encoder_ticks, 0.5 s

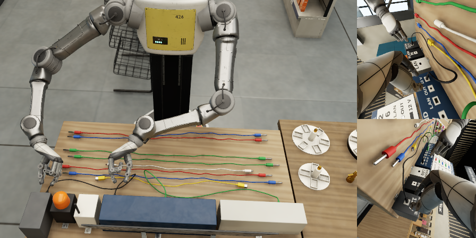R joints 24 61 -39 70 -30 25 17, 740 -455 76, 88 -11 -47, 13 99 1, 13, tips 15 30 134, 17 71 135, 7 47 80, -11 43 71. L joints 56 11 -76 77 -12 -41 8, 725 -171 89, 88 9 -46, -11 99 -1, 12, tips 15 -30 134, 17 -71 135, 7 -47 80, -11 -44 71. Torso joints 751. Base. Camera 1385 49 1246, -65 0 -76, -3 100 3
2324,2737,1609,2844,1708,2337,2243,13,15,30,134,17,71,135,7,47,80,-11,43,71,2682,2178,1189,2920,1908,1579,2140,12,15,-30,134,17,-71,135,7,-47,80,-11,-44,71,751,0,0,2048

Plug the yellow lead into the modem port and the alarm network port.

2366,2836,1421,3109,1701,1898,2452,13,15,30,134,16,72,135,7,47,80,-11,43,71,2603,2263,1234,3081,1871,1346,2176,13,15,-30,134,16,-71,136,7,-47,80,-11,-44,71,752,0,0,2048
